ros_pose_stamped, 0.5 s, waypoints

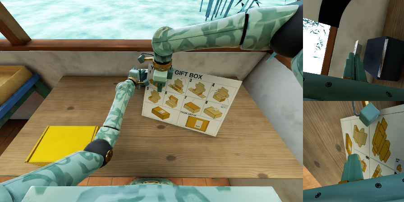R 502 -38 212, 0 1 -100, 98 -18 0, 0. L 706 49 155, 91 -39 -16, -17 0 -99, 0. Base. Head 0 52. Camera 144 0 580, 61 0 -79, 0 -100 0
right_pose: {position: {x: 0.5017, y: -0.0382, z: 0.2124}, orientation: {x: -0.769, y: -0.639, z: -0.002, w: 0.003}}
right_gripper: {position: 0.0000}
left_pose: {position: {x: 0.7058, y: 0.0490, z: 0.1550}, orientation: {x: -0.437, y: 0.623, z: -0.554, w: 0.338}}
left_gripper: {position: 0.0001}
base: {forward: 0.0000, left: 0.0000, turn_left: 0.000}
head: {pan: 0.001, tilt: 0.908}

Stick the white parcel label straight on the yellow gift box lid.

right_pose: {position: {x: 0.5012, y: -0.0374, z: 0.2130}, orientation: {x: -0.769, y: -0.639, z: -0.003, w: 0.001}}
right_gripper: {position: 0.0005}
left_pose: {position: {x: 0.7110, y: 0.0524, z: 0.1693}, orientation: {x: -0.437, y: 0.622, z: -0.554, w: 0.338}}
left_gripper: {position: 0.0000}
base: {forward: 0.0001, left: -0.0002, turn_left: 0.000}
